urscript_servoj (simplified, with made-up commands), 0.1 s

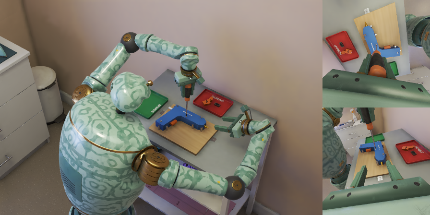R joints 83 46 -52 81 -80 105 -104, 566 -165 123, -24 88 -41, 96 27 -1, 56. L joints 138 13 -96 85 -99 115 108, 518 16 200, -1 0 -100, -96 28 1, 31. Torso joints 149. Base. Camera -444 -1041 1514, 43 56 -70, 79 -61 0
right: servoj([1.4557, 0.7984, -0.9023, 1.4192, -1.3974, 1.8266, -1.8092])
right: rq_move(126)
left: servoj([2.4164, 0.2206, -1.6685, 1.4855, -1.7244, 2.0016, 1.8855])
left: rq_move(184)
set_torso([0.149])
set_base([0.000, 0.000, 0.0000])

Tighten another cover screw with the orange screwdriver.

right: servoj([1.4562, 0.7970, -0.9034, 1.4154, -1.3980, 1.8282, -1.8118])
left: servoj([2.4100, 0.2191, -1.6791, 1.4885, -1.7194, 1.9849, 1.7012])
left: rq_move(255)
set_base([0.000, 0.000, -0.0003])
